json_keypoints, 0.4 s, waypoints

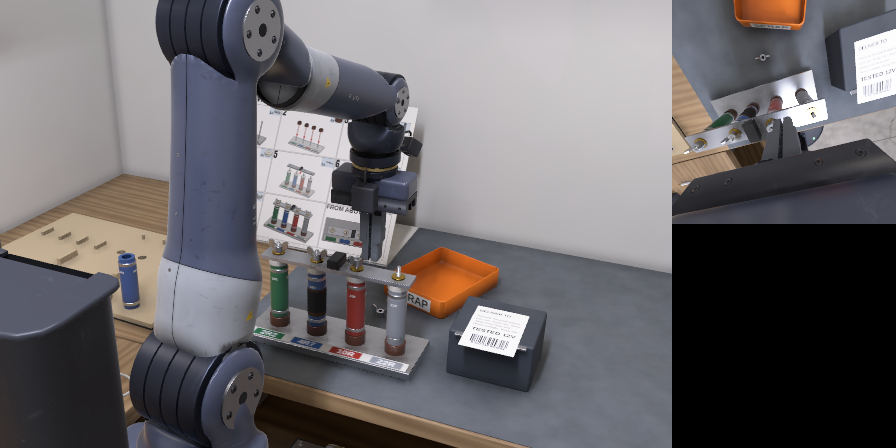R 430 -53 169, 0 0 -100, 0 -100 0, 2. Camera -504 -400 652, 84 36 -41, 40 -92 1
{"arm": {"points": [429.4, -52.9, 288.7, 429.5, -41.7, 168.7, 429.6, -63.8, 168.7]}}

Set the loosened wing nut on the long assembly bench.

{"arm": {"points": [425.3, -34.6, 301.4, 425.5, -15.5, 181.4, 425.7, -53.5, 181.4]}}
